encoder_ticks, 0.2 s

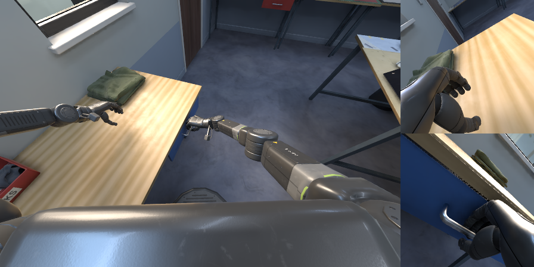R joints 50 2 -87 24 -20 32 69, 544 49 697, 17 36 -92, 38 83 40, 7, tips 15 34 124, 21 59 125, 5 53 123, -13 60 122, -28 62 110. L joints 108 69 -147 92 125 -3 -20, 496 405 889, 14 -16 -98, -96 20 -17, 52, tips 15 -13 124, 21 -80 125, 4 -80 125, -13 -80 121, -27 -83 109. Torso joints 348. Base. Head -1 58. Camera 65 -3 1425, 52 -1 -85, -3 -100 0
2618,2066,1054,2323,1825,2410,2829,7,15,34,124,21,59,125,5,53,123,-13,60,122,-28,62,110,3280,2828,379,3094,3468,2016,1823,52,15,-13,124,21,-80,125,4,-80,125,-13,-80,121,-27,-83,109,348,0,0,2048,2031,2709

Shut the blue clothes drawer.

2630,2049,1037,2315,1818,2410,2850,25,15,31,124,21,62,125,4,82,126,-13,62,122,-28,64,110,3272,2831,390,3092,3467,2012,1819,52,15,-13,124,21,-80,125,4,-80,125,-13,-81,121,-27,-83,109,348,0,0,2048,2031,2709
